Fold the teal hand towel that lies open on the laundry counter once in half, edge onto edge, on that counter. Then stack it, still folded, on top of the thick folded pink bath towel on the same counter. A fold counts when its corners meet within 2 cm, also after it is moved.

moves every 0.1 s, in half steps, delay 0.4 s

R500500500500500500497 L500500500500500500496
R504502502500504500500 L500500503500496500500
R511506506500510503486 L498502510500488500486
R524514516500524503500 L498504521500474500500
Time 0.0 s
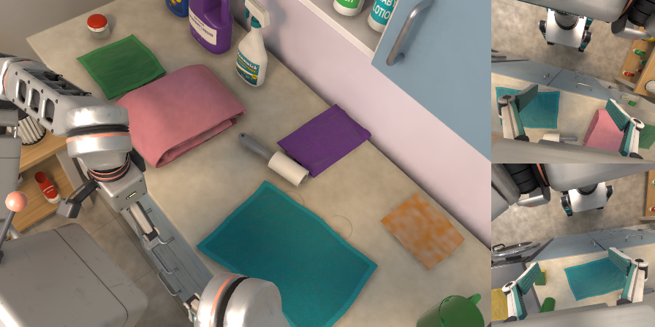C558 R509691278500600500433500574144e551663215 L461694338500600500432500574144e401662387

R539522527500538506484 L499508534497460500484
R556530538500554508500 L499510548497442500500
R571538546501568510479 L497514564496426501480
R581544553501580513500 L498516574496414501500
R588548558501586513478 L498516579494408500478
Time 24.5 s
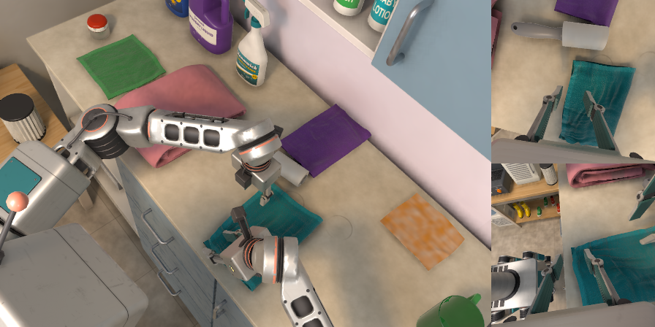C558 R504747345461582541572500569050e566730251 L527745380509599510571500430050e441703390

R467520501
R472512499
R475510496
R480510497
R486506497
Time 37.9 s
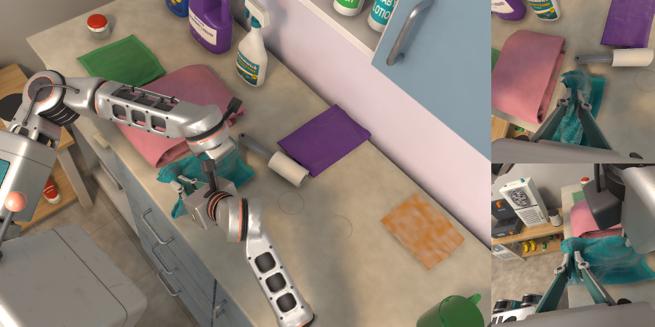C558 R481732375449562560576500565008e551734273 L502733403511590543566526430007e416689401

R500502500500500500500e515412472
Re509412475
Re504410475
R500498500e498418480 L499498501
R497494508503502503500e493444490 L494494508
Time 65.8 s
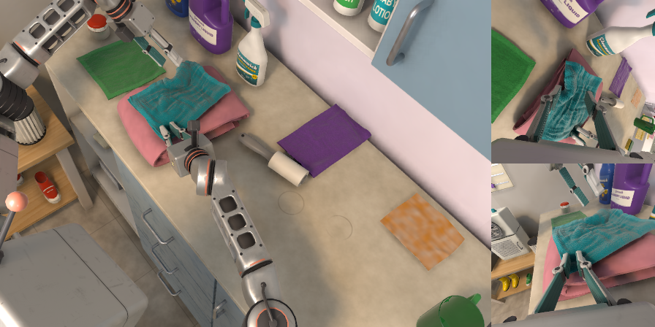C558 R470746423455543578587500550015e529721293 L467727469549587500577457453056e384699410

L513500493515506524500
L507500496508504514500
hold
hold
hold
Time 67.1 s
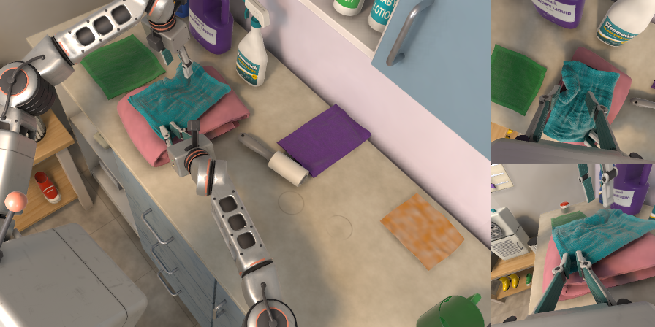C558 R470746423455544578587500550015e529721293 L473727465514597518579500439060e400689405

L496516501500512500500
L490532501500522500500
L490552501500530500500
L494564500499532499500
R500496500 L499562499499524499500
R500492500 L500556500499512499490
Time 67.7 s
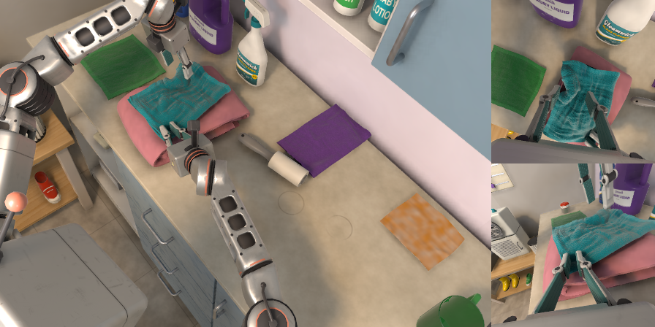C558 R470745423455543578587500550015e529721293 L473729465514597517576500434060e399690406

R499482501 L499536501
R500474500 L500520500500500500468
R500468500 L500508500
R499468499 L500504500500500500490
R500474500 L500504500500500500490
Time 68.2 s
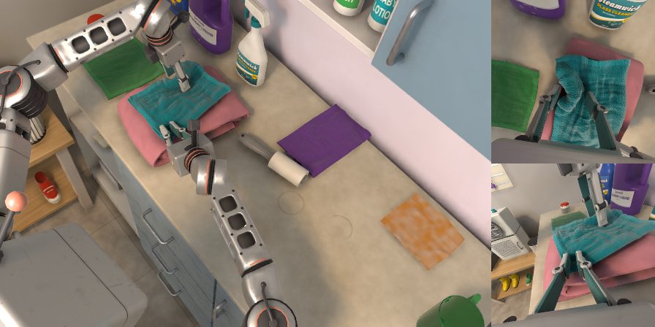C558 R470744423455544578587500550015e529720293 L472742465517597514565500424051e393697409

R499482501 L500502500500500500490
R500490500 L500502500500500500491
hold
hold
hold
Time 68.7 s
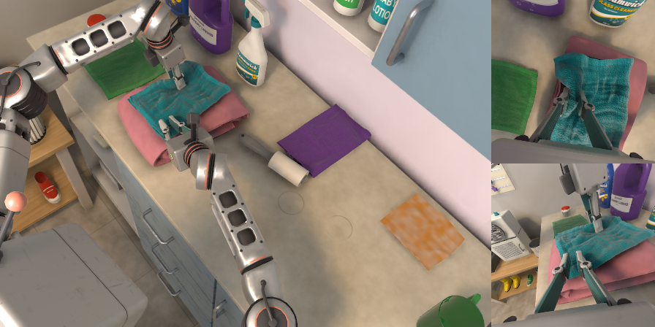C558 R470738424455544578587500550015e529716294 L472743465517597514565500424015e393698409

hold
L499496501
L497492503
L494484506501500501500
L491480508
L488480514
L482486519
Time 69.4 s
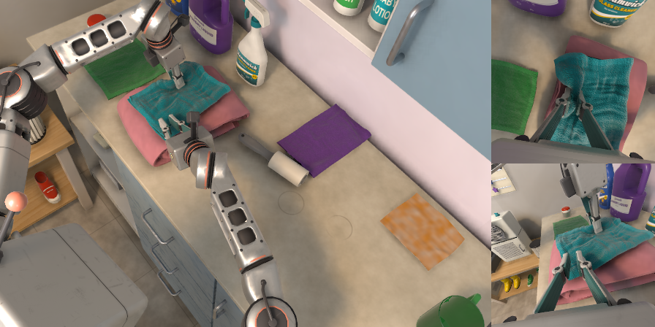C558 R470738423455544578587500550015e529716293 L472742465518597514565499424011e393697409

L478494523
L475498526
L475500526
L477500525
L481500521
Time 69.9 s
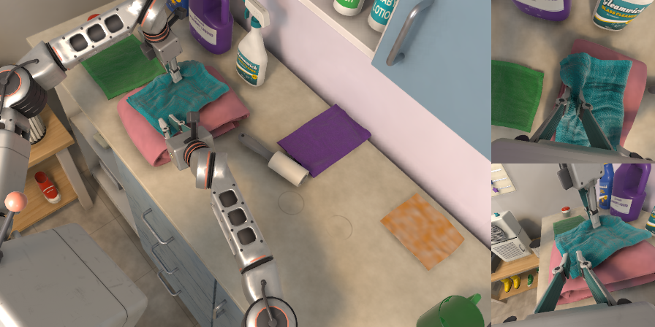C558 R470738423455544578587500550015e529716293 L469739468517597515565500424011e393696409

L487500515
hold
hold
hold
hold
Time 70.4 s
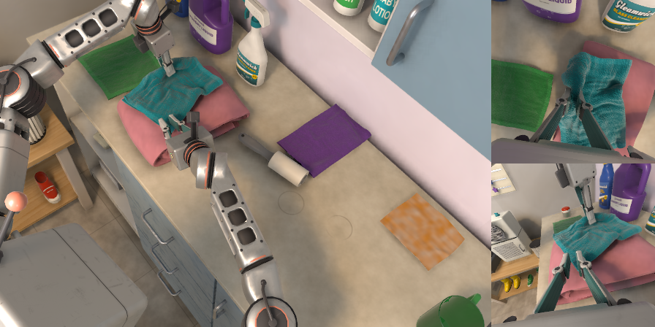C558 R470738423455544578587500550015e529716293 L465739473517597515565500424011e393696409

hold
hold
hold
hold
hold
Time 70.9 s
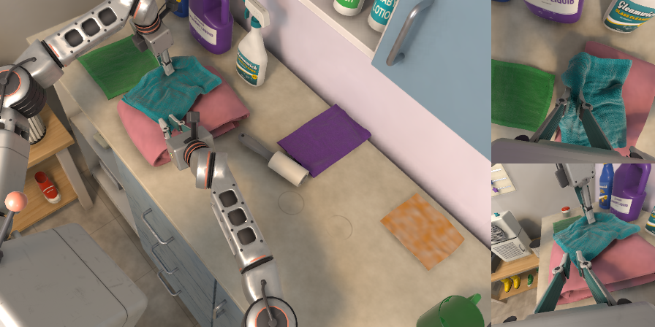C558 R470738423455544578587500550015e529716293 L464739474517597515565500424011e393696409

L500502500
L499506501500500500507
L499510501
L500510500500500500519
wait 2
L500500500
L500500500500500500503
L500498500
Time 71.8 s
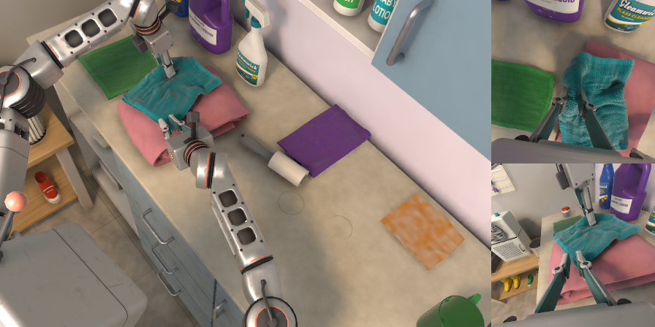C558 R470738423455544578587500550015e529716293 L464740474517597515565500424033e393697409

L500492500
L500474500
L497458500499500499504
L490448504493496493500
L477448511488492484503
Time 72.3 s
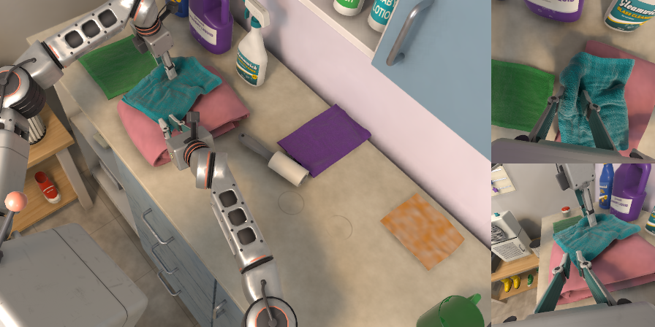C558 R470738423455544578587500550015e529716293 L464740474517597515565500424036e393696409

L460462524475482465500
L442480535463472447500
R499500501 L429498545452464432500
L425512546447460426506
L437530538446460422500
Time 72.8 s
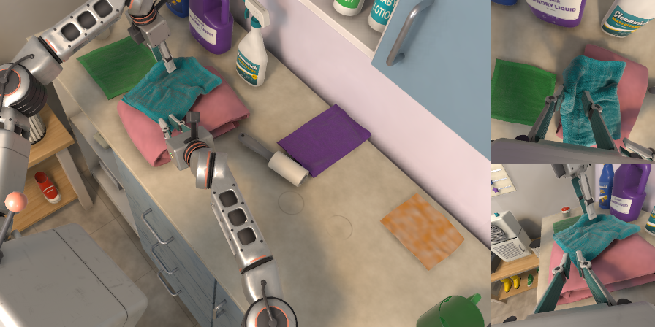C558 R470738423455544578587500550015e529716294 L462731475522597511567493426043e393693408

L448544530446460422504
R500500500 L457556521448460425500
L463556516451462431500
L471544511459470442500
L480532508470478457500
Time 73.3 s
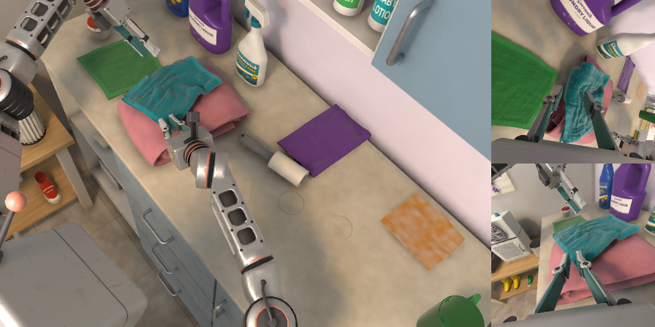C558 R470738423455544578587500550015e528716294 L449733483568573491564436458052e376709412

L491520503484488474500
L497510500492494488503
L500502500497498497503
hold
L500502500
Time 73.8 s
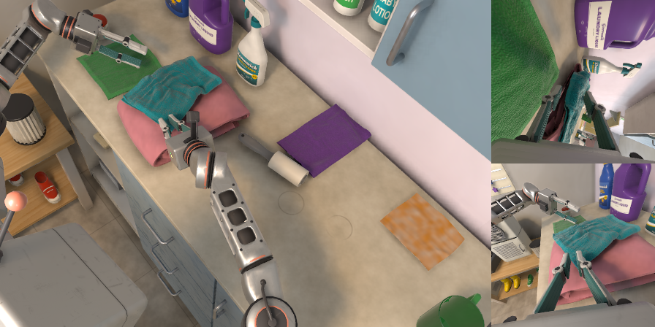C558 R470738423455544578587500550015e529716294 L442743486594534493534406496053e358728409

hold
hold
hold
L506502497501502499500
L511504495501502499506
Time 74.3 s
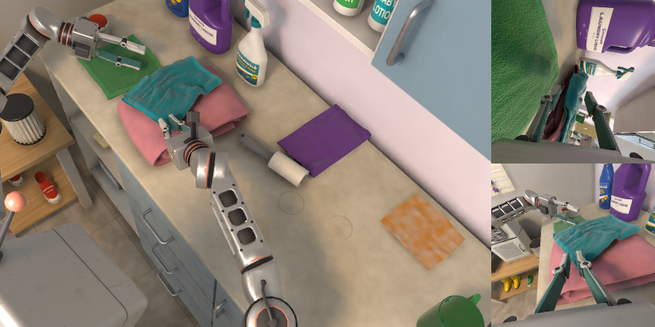C558 R470738423455544578587500550015e529716293 L441743486595531494531405498056e357728409

L523508492500504497500
L531508490500508497512
L539510488500510497500
L543512487500510497505
L541512488500508497500
L539512488500508497500
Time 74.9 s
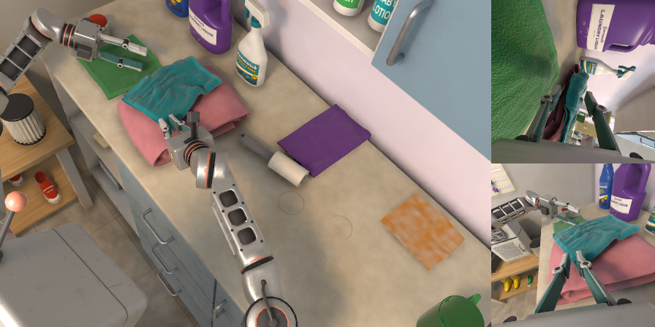C558 R470738423455544578587500550015e529716293 L444744485595530493530405498065e359729410

L531510490500508497500
L523508492
L513504496
L504502499500500500503
L501500501500500500503
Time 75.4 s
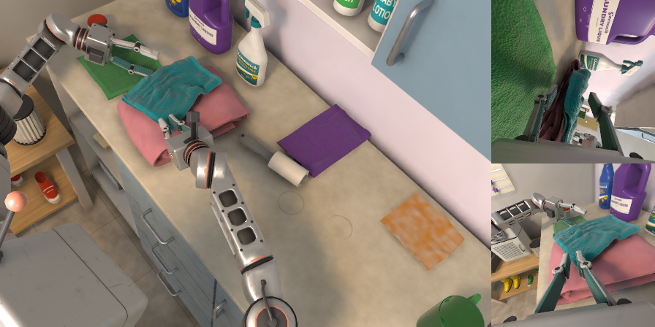C558 R470738423455544578587500550015e529716293 L452747483595528486528404495073e367731411

L500500500500500500503
hold
L500500500
hold
hold
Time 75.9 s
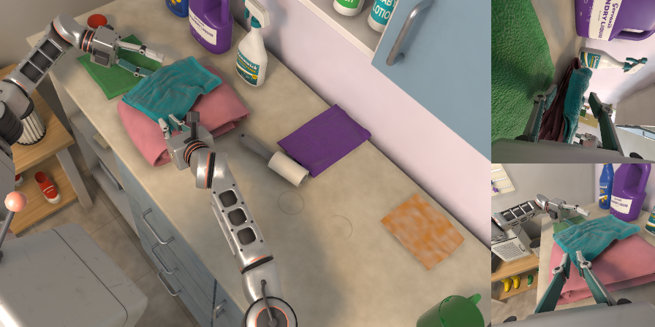C558 R470738423455544578587500550015e529716293 L455747482595528484527404495076e369731412

hold
L506500497
L511500495
L520500492
L526498489
L529500487
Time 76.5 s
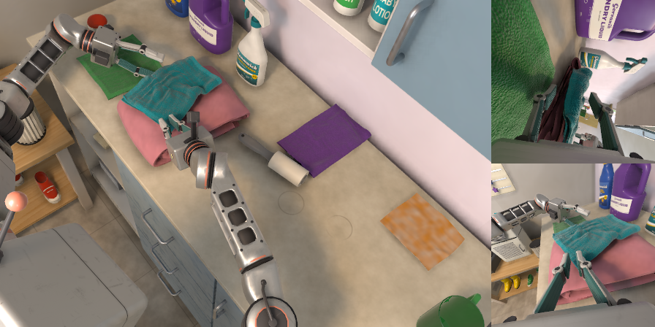C558 R470738423455544578587500550015e529716293 L455747482595528484527404495076e368731412

L530500485
L530500488
L530500488
L530498488
L527498488
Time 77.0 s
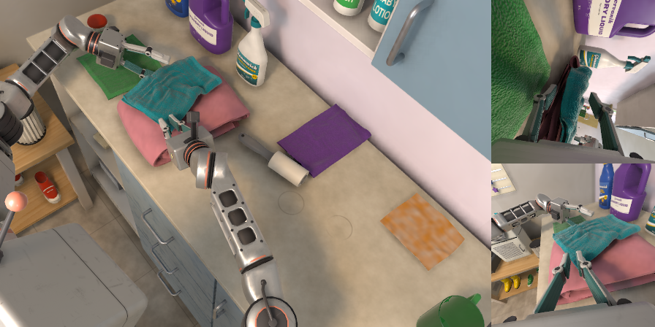C558 R470738423455544578587500550015e529716293 L460747480595528484527404495076e368732411

L520496492
L511494495
L504494499
L503494500
hold
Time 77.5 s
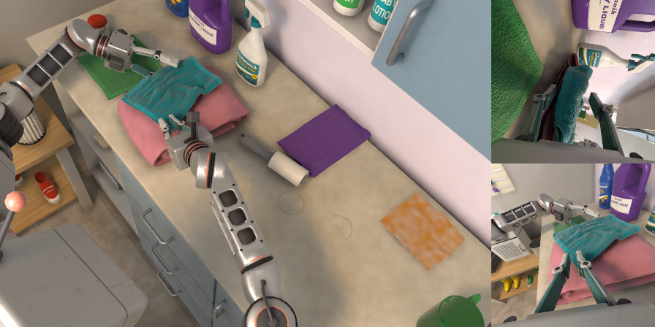C558 R470738423455544578587500550015e529716294 L466747477595528484527404495076e368732411

hold
hold
hold
hold
hold
L500498500
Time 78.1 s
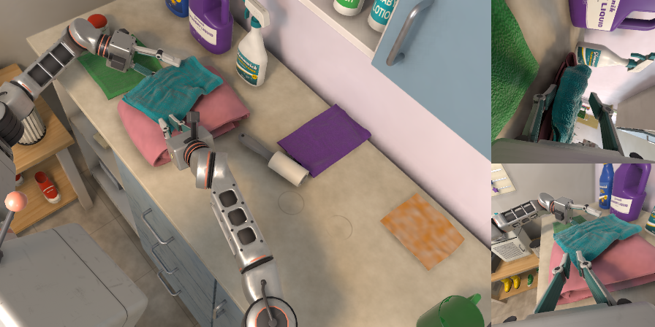C558 R470738423455544578587500550015e529716293 L467746477595528484527404495076e368732411

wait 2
L499496501
L497490503497500500500
L494484508
L493482510
L490480512
L487478512
L487476512
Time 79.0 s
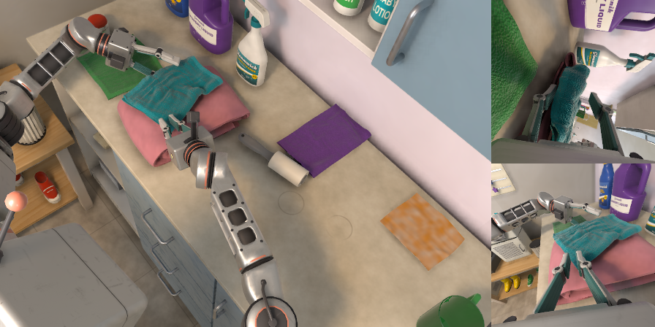C558 R470738423455544578587500550015e529716293 L466744478595528484527404496076e369731412

L488476511
L494476508
L496476507
L497478506
L497482503
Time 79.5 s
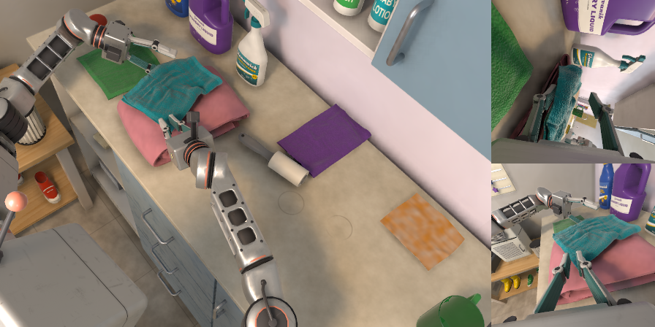C558 R470738423455544578587500550015e529716293 L464740480595527484527404496076e372728412

hold
hold
hold
hold
hold
